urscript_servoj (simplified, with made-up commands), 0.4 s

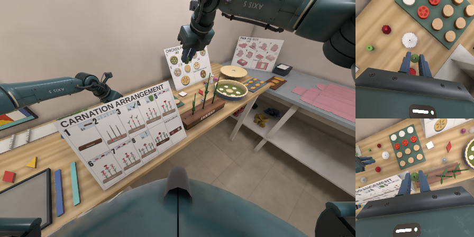R joints 113 17 -100 67 -79 68 20, 630 -37 353, 43 25 -87, 50 -87 0, 20. L joints 91 50 -107 76 -86 44 0, 629 305 119, 45 -21 -87, -42 -91 0, 21. Torso joints 454. Base. Head 0 46. Camera 111 -1 533, 70 0 -72, 0 -100 0
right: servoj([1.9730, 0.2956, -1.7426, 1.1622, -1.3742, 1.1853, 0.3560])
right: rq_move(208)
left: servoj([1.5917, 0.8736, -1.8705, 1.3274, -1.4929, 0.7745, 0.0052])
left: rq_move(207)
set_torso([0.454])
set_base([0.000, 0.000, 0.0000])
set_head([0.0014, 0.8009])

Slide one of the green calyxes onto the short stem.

right: servoj([1.9641, 0.2905, -1.7421, 1.1420, -1.3707, 1.1850, 0.3407])
right: rq_move(228)
left: servoj([1.5858, 0.8601, -1.8686, 1.3079, -1.4854, 0.7766, -0.0034])
left: rq_move(230)
set_base([0.017, -0.006, -0.0137])
